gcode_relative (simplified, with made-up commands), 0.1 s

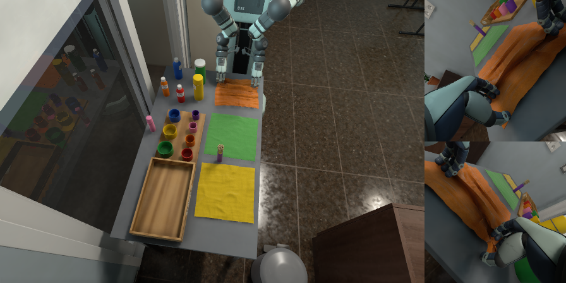R 355 -84 1, 4 0 -100, 99 10 4, 36, tips 13 15 104, 17 62 105, 3 64 105, -11 61 102. L 352 87 1, 1 0 -100, -100 -8 -1, 38, tips 12 -13 104, 18 -63 105, 4 -65 105, -10 -62 102. Base. Camera 1318 19 971, -49 -8 -87, -18 98 1

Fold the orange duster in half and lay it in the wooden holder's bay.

T1 G91 G1 X0.1 Y0.4 Z0.4 A0.0 B0.0 C0.0 S20.1
T1 M100 (thumb) 0.0 1.5 -0.7
T1 M100 (index) 0.0 -1.5 -0.1
T1 M100 (middle) 0.0 -1.5 -0.6
T2 G91 G1 X-0.4 Y0.0 Z-0.6 A0.1 B-0.2 C0.0 S15.7
T2 M100 (ring) 0.0 1.1 0.0
